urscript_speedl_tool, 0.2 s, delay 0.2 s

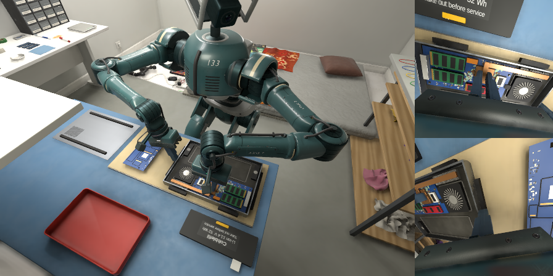R -120 601 465, 30 94 -13, -87 33 37, 0. L 15 598 341, 0 100 0, -92 0 40, 9. Base. Camera 637, 0 73 69, 100 0 0

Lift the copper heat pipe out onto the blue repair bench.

speedl(in_tool([0.000, 0.000, 0.000, 0.00, 0.00, 0.00]), a=5) # right
rq_move(254) # right
speedl(in_tool([0.001, 0.002, -0.024, 0.00, 0.00, 0.00]), a=5) # left
rq_move(255) # left
set_base([0.000, 0.000, 0.00])
